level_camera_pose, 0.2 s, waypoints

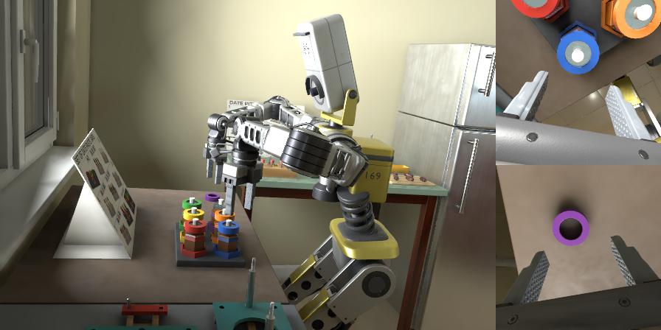R -83 454 1665, 0 100 0, 43 0 -90, 74. L 17 385 1143, 0 100 1, 61 0 79, 69. Base. Camera 544, 2 23 97, 99 -10 0
R479613666500600500543500410074 L504596536500600501561500579069 B500500500

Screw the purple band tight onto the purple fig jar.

R480617668500600500575500434074 L510589533500600500561500579069
